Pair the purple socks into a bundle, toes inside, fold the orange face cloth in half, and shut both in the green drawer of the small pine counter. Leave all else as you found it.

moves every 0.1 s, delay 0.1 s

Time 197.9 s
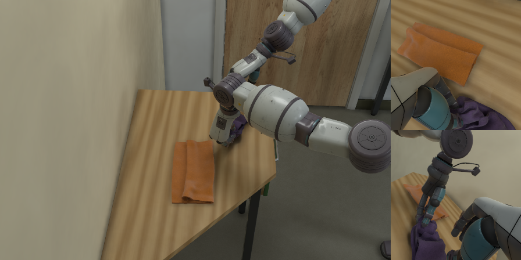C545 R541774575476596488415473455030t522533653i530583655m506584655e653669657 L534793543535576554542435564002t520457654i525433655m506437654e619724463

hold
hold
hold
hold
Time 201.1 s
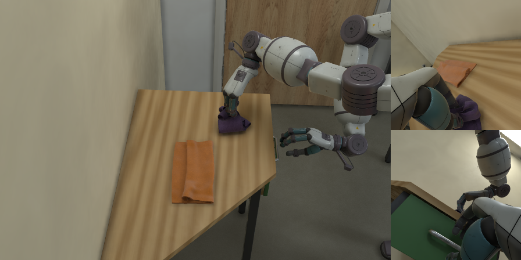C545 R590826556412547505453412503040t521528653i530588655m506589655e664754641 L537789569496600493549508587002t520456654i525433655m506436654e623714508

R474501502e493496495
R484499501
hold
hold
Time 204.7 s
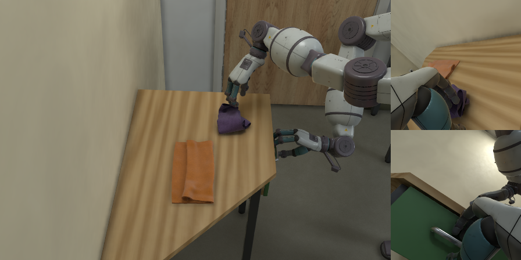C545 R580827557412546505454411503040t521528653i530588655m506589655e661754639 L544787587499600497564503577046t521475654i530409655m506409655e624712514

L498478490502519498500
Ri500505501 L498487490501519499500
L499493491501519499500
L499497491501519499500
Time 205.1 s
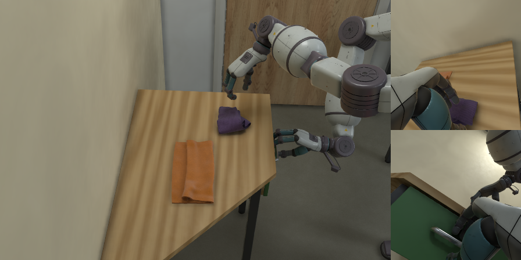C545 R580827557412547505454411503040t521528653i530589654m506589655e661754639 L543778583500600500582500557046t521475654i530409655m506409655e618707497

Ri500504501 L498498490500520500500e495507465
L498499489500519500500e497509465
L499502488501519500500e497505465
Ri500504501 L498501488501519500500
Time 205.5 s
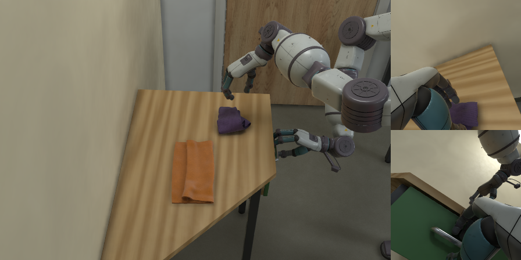C545 R580827557412547505454411503040t521528653i530589654m506589655e661754639 L543777580500600499595500532046t521475654i530409655m506409655e616708483

L498502487500519500500
L498503488500519499500
L498503488501519499500
L498502488501519499500e500499470
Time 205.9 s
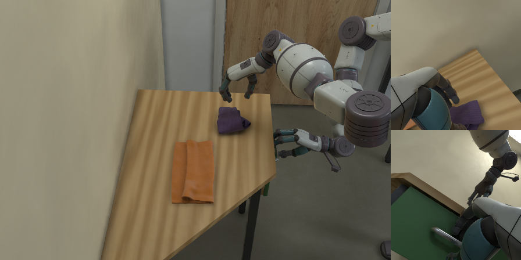C545 R580827557412546505454411503040t521528653i530588655m506589655e661754639 L543777575500600499600501508046t521475654i530409655m506409655e615708471

L498502488501518500500e500496473
L499501492501512500500e501498482
Ri499504501 Le501500492
hold
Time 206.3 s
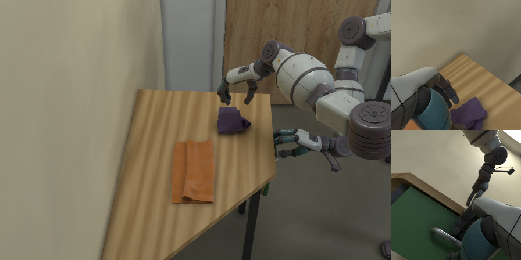C545 R580827557412546505454411503040t521528653i530588655m506589655e661754639 L542778570500600500598500481046t521475654i530409655m506409655e615707460

hold
Rt500502500i500499500m500498500 L499501499t500501500m500499500
Rt500505500i500494500m500495500 L498502498t500504500i500496500m500496500
Rt500505500m500495500 L498502497500499500500t500508500i500493500m500493500
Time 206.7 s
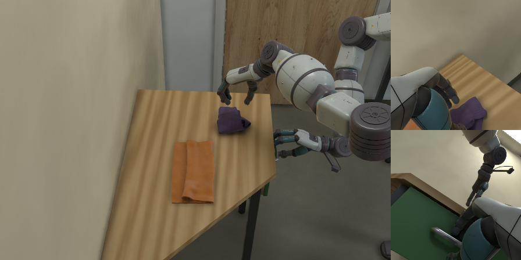C545 R580827557412546505454411503039t521528653i529588655m506588655e661754639 L542778570500600500598500480046t521475653i530409655m506409655e615708460

Rt500505500i500494500m500495500 L499502497t500510500i500490500m500490500
Rt500504500i500494500m500495500 L499502498t500511500i500489500m500489500
Rt500504500i500494500m500495500 L499502497t500511500i500489500m500489500
Rt500504500i500494500m500495500 L499502497t500512500i500489500m500489500
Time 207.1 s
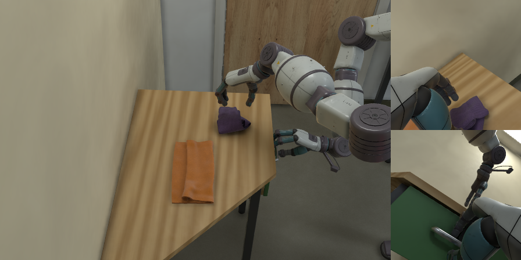C545 R579827557412547505454411503028t522533653i529581655m506583655e661754638 L542779569500600500598500481063t521483654i530400655m506400655e615708459

Rt500505500i500493500m500495500 L499502497500499500500t500512500i500489500m500489500
Rt500505500i500493500m500495500 L499502498t500512500i500489500m500489500
Rt500505500i500493500m500494500 L499501497t500511500i500489500m500489500
Rt500505500i500493500m500494500 L499501497t501510499i500491500m500489500
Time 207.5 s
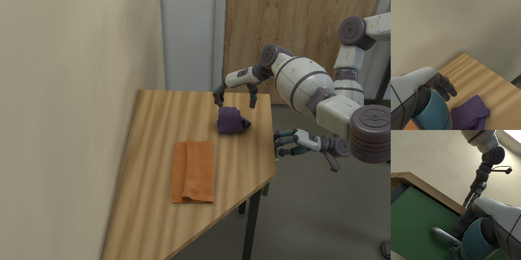C545 R579827557412547505453412503015t522539653i529573655m506576655e661754638 L541780568500600500598500482092t521498654i530386655m506386655e615709459

Rt499505500i500494500m500494500 L499502497500499500500t501510498i500491499m500489500
Rt499505500i500496499m500494500 L499502498
R502500500t500505500m500495500 L499502498t500504499i500496499
R509500500t501510496i500490496m500498498 L499501497
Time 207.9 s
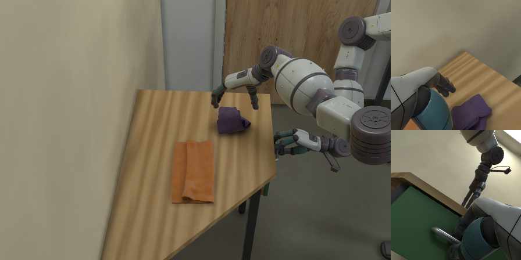C545 R579827557412547505453412503002t521544654i529567656m506568655e661754638 L541780567500600500599500483119t522512652i530372654m506371655e615709458

R519500499t502519493i500483494m501496497 L499502497
R528500498t503527488i499478491m501493495e507503505 L499501498
R535499498e508504506 L500501498500499500500
R542499498i497479491m500494497e518510510 L499501498
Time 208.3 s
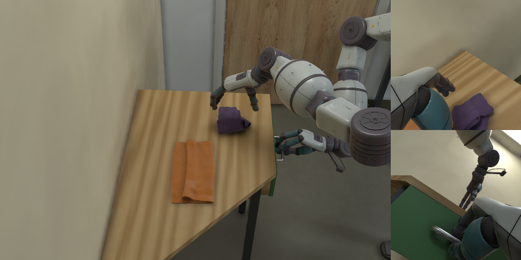C545 R586828556412547505453412504000t522548653i531564655m506565653e663755640 L540781566500600500599500483119t522514652i530370653m506370655e615710457

R547499498t503525490e527516513 L499502498
R550499497e534519514 L500501498
R551498497e534519512 L501502498
R551499496i493480491m500497499e536518511 L500505498500499500500
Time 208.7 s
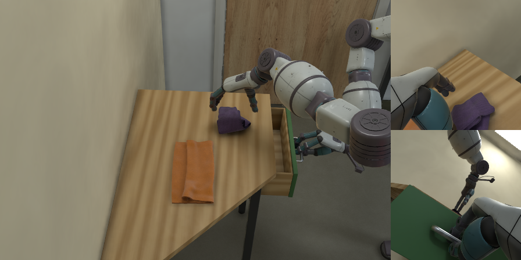C545 R602828556412547505453412504000t523548652i535563655m506563652e673760645 L540782565500600500599500484119t522514652i530370653m506370655e615710457

R550499497e536517510 L499509497
R550499497e538517510 L499513498
R550498498e540516510 L500517499
R551498499t505526490m501498499e545516509 L501518501
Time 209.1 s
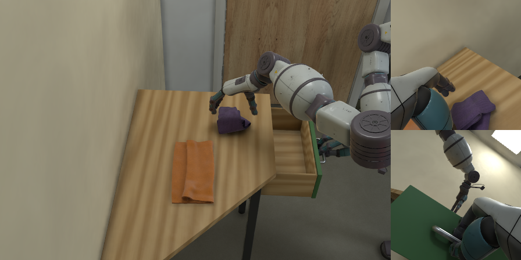C545 R625828554412547505453412504000t521548652i529563655m506562652e688768648 L539785564500600500599500485119t522514652i530370653m506370655e616712457

R551498499e548515508 L501518501
R551498499e545513507 L501518500
R550498499e543511506 L500518500
R544498500e539508505 L500518500
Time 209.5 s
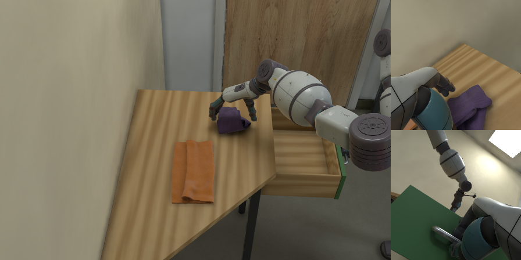C545 R646828553412547505453412504000t521548652i529563655m507562652e707775651 L539793564501600500599499485119t522514652i530370653m506370655e617716458

R538498500e531505503 L501517500
R532498500e527504502 L501510500
R526498501e527503503 L500504500
R516498501e519501503
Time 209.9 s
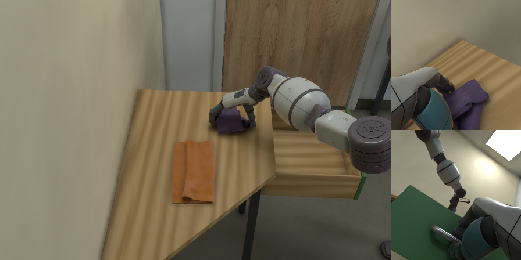C545 R662828552412547505453412503000t522547653i529563655m507562652e721778652 L539800564500600500599500485119t522514652i530370653m506370655e617719459

Rm500499499
hold
hold
Rt504520493i500485494m499500500 Lt500494502i500502501m500502500
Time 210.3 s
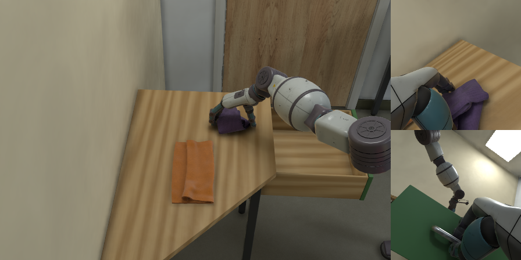C545 R666828551412547505454412503000t522547653i529563655m507562652e726779652 L539800564500600500599500485119t522514652i530370653m506370655e617719459

Rt501507498i500495498m499500500 Lt500490501i500505501m500505499
R501498502t500499500i499500500m501500500 Lt500488501i500508501m500508500
Ri499501500m501501500 Lt500489500i500509500m500510500
Lt500490500i500510500m500511500
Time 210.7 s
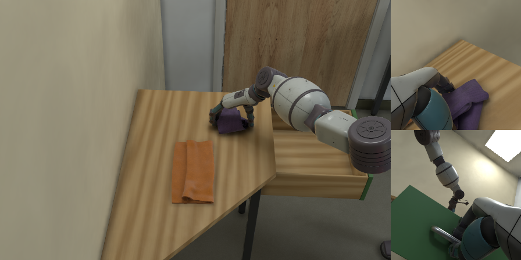C545 R666827552412546505454411503000t522545653i530563655m506562652e726778652 L539800564500600500599500485108t522504653i530376655m506375654e617719459

Rt499501499i500501499m500501499 Lt500489500i500510500m500511500
Rt499499499i500504500m500503500 Lt500489500i500510500m500511500
R500500500t499495499i500510500m500510501 Lt500488500i500511500m500511500
Rt499490500i500516501m499515502 Lt500489500i500511500m500511500
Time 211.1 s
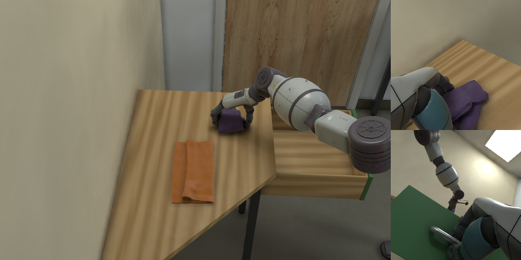C545 R666827552412546505454411503000t522543653i529564654m507564652e726778653 L539800564500600500599500485085t522493653i530387655m506387654e617719459

Rt499487500i500515500m499515501 Lt500491500i500511500m500511500
Rt500488501i500512500m499513501 Lt500492500i500511500m500511500
Rt500489501i500512500m500511501 Lt500498500i500506500m500507500
Rt500490500i501516500m500511500 Lt500492499i500506499m500503499
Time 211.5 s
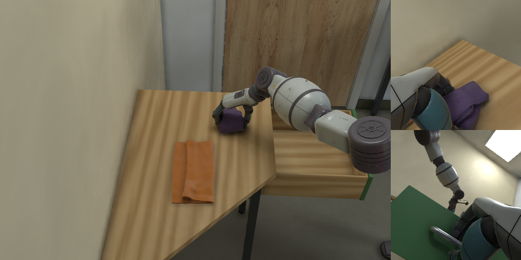C545 R666827552412547505454411503030t521530653i529580654m506582654e726778653 L539800564500600500599500485057t522480653i530403655m506402655e617719459

Rt500493500i501516500m500510500 Lt501480496i500513498m500506498
Rt500497500i501513500m500505500 Lt502472494i500518497m500509498
Rt501500500i500509500 Lt502476494i500517497m500511498
Rt501502500 Lt501487497m500509499
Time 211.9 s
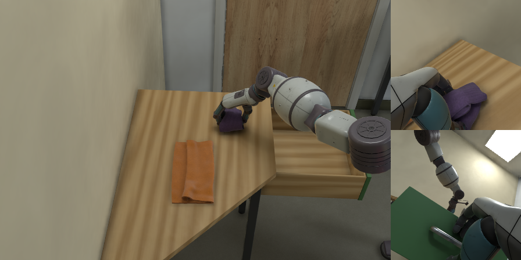C545 R666827552412546505454411503053t521521653i530595654m506594654e726778653 L539800564500600500599500485030t522463651i530416653m506409653e617719459

Ri500503500 Lt499499501i500503500m500506500
R500500500t500501500 Lt499505503i500499501m500503501
R501500500i500500501 Lt499506502
Ri500499501 Lt499505502i500499501
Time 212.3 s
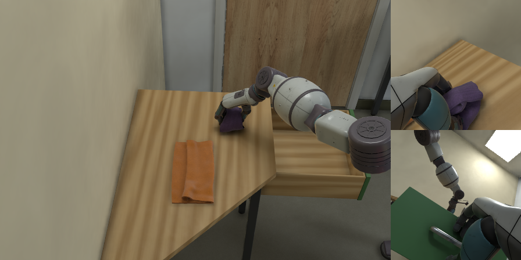C545 R666827552412546505454411503052t522523653i530598654m506594654e726778653 L539800564500600500599500485017t523456650i530422653m506417653e617719459

R501500500i500498501 Lt499504501
R501500500i500496500 Lt499503501i500499501m500501500
Ri500496500 Lt500503501i500499501m500501501
R503499500 Li500499501
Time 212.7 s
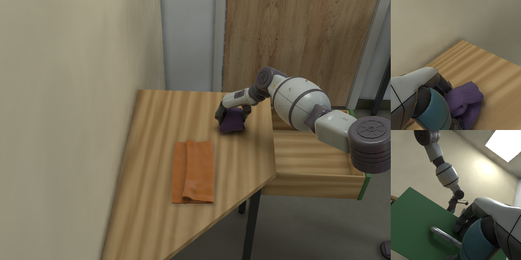C545 R667827552412546505454411503052t522523653i530597655m506594654e726778653 L539800564500600500599500485023t522462652i530421654m506417654e617719459

R509494499
R516488501
R517480510500500502500e519490513 Lt499500500
R512473521500499504500e521481522
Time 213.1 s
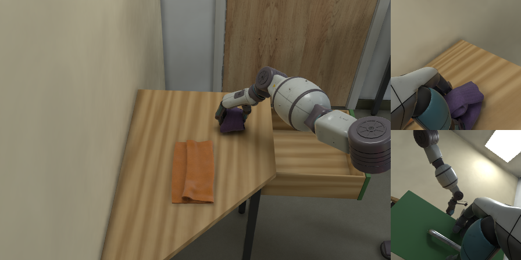C545 R670825552412547505453412503050t522523653i530594655m506594654e728778653 L539800564500600500599500485026t522465653i530420655m506417655e617719459

R504470533501499506500
R497468540501499508500
R493468544501499509500
R493468544500499509500e499459532
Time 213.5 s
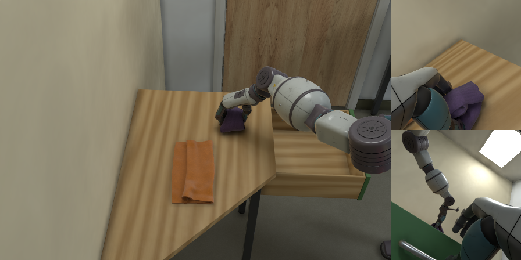C545 R673812564409540504460408502050t522523653i530594655m506594654e734767665 L540800564500600500599500485026t522465653i530420655m506417655e617719459

R493468543500499509500e498458530 Lm500501500
R489469542501498508500
R477472538501498503500
R466476533500498496500
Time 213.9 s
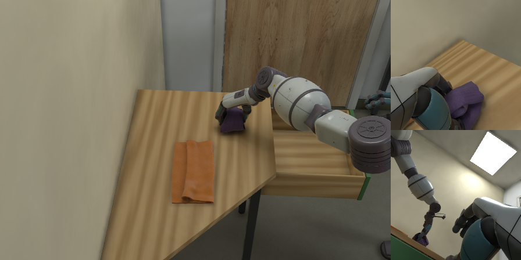C545 R670799581405530502470405500050t522523653i530594655m506594654e734749678 L539800564500600500599500485026t522465653i530420655m506417655e617719459

R457481528500498491500
R453484525501497489500
R451485523501497488500
R451485523500497487500 L500499500
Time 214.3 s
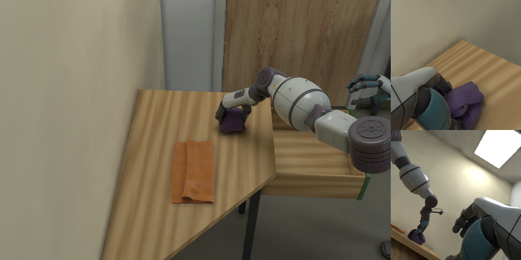C545 R653791594408539499461408498050t522523653i530594655m506593654e733730687 L539800564500600500599500485026t522465653i530420655m506418655e617719459

R451485523500497487500 L501491500
R451485523500497488500 L503482499
R451485522500497488500 L504477499e497486494
R454486521500497488500 L504477500
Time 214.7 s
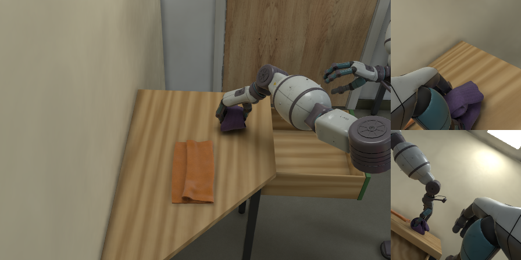C545 R633785603417555495445417496050t521523653i530594655m506593654e733713692 L540796564500600500599500485026t521465653i530420655m506418655e617718458

R470490514500498492500 L504477501
L504479500
L502486500
L501494500
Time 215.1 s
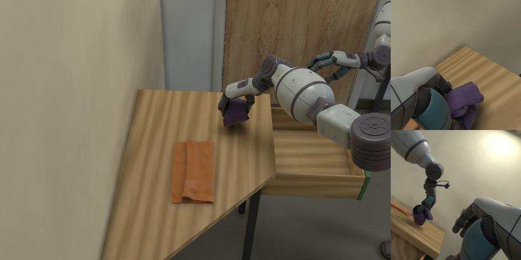C545 R620782609424564493436424495050t521523653i530594655m506593654e734705693 L542787564500600500599500485026t521465653i530420655m506418655e616713456

hold
hold
L500501500
hold
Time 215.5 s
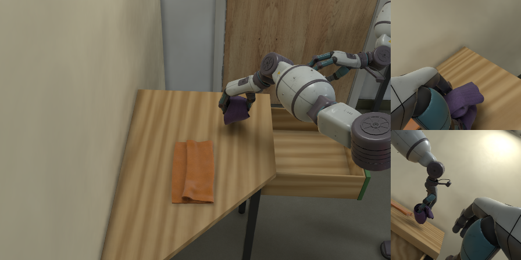C545 R621782609424564493436423495050t521523653i530594655m506593654e734705693 L542786564500600500599500485026t521465653i530420655m506418655e616712456

R499501500 L501500500
R499502500 L501500500
hold
hold
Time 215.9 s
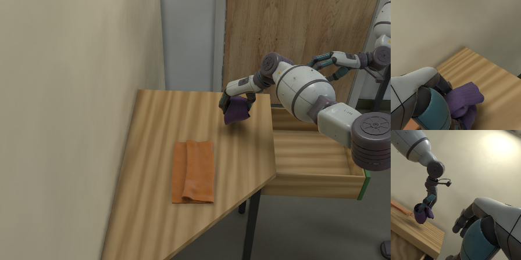C545 R620782609424564493436423495050t521523653i530594655m506593654e733706693 L542786564500600500599500485026t521465653i530420655m506418655e616712456

hold
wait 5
L522494499e500495489
L545489497e501493479
L557488495e503495475
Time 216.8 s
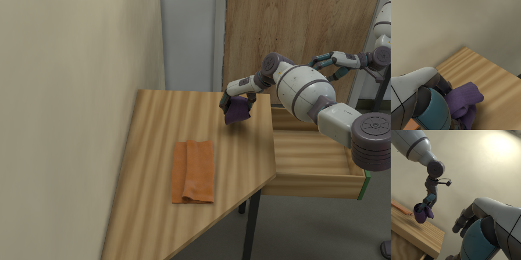C545 R620783609424564493436423495050t521523653i530594655m506593654e734706693 L545785564500600500599500485026t521465653i530419655m506418655e616712454

L557490495500501499500e504498478
L557495494499501497500e504499482
R499501500 L556499493499501495500e503500484
L556501492499501494500e503501486
